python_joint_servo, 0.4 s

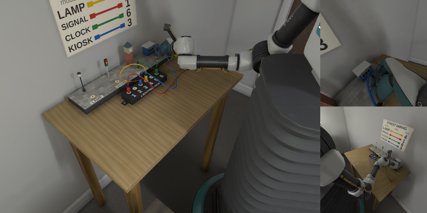R joints 7 17 78 -38 -52 134, 524 -469 51, 76 -11 -64, -14 -99 0, 1, tips 17 35 106, 19 58 108, 6 45 62, -10 44 56, -22 42 50. Torso joints 389. Base. Camera 362 514 633, 11 -72 -69, -99 -14 -1
arm.servo_j([0.130, 0.297, 1.359, -0.663, -0.916, 2.345])
arm.gripper.move(0.001)
arm.move_thumb(0.017, 0.035, 0.106)
arm.move_index(0.019, 0.058, 0.108)
arm.move_middle(0.006, 0.045, 0.062)
arm.move_ring(-0.010, 0.044, 0.056)
arm.move_little(-0.022, 0.042, 0.050)
torso.move(0.389)
base.move(0.000, 0.000, 0.000)

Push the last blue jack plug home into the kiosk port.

arm.servo_j([0.129, 0.296, 1.353, -0.666, -0.911, 2.350])
arm.gripper.move(0.000)
arm.move_thumb(0.018, 0.046, 0.101)
arm.move_index(0.020, 0.048, 0.102)
arm.move_middle(0.006, 0.045, 0.063)
arm.move_little(-0.021, 0.042, 0.051)
